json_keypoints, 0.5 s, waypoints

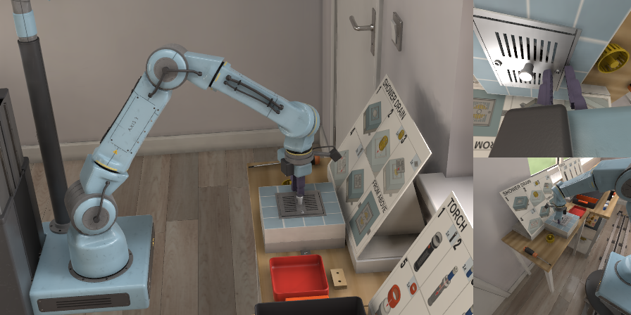R 578 -14 90, 0 0 -100, -38 93 0, 18. Base. Camera 404 -1583 1078, 1 87 -49, 100 -5 -5
{"arm": {"points": [578.4, -14.2, 209.9, 585.6, -32.1, 89.9, 571.2, 3.5, 89.8]}, "base": [0.0, 0.0, 0.000]}

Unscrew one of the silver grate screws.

{"arm": {"points": [570.6, -14.1, 209.6, 561.5, -30.1, 89.5, 580.6, 3.2, 89.7]}, "base": [0.0, -0.2, 0.000]}
